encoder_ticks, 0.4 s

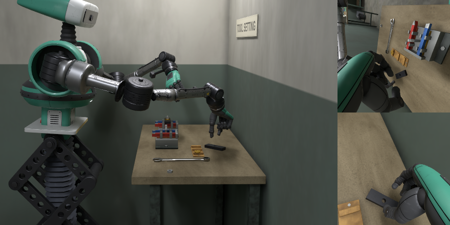R joints 76 15 -74 54 89 -56 -14, 614 18 65, -15 12 -98, 65 76 -1, 23, tips 15 20 124, 15 74 125, 6 43 74, -10 40 66, -22 39 60. L joints 45 56 -28 112 92 -79 -83, 480 187 179, 56 -7 -83, 34 93 15, 12, tips 18 -28 106, 18 -66 108, 6 -43 74, -10 -40 66, -22 -39 59. Torso joints 306. Base. Camera 374 -1639 442, 3 98 -17, 100 -3 0
2916,2219,1210,2668,3058,1410,1885,23,15,20,124,15,74,125,6,43,74,-10,40,66,-22,39,60,2555,2682,1733,3325,3091,1151,1105,12,18,-28,106,18,-66,108,6,-43,74,-10,-40,66,-22,-39,59,306,0,0,2048

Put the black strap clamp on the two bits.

2901,2215,1211,2656,3052,1427,1890,24,15,20,124,15,74,125,6,43,74,-10,40,66,-22,39,60,2555,2682,1733,3325,3092,1151,1105,12,18,-28,106,17,-66,107,6,-44,74,-10,-40,65,-21,-39,59,306,0,0,2048
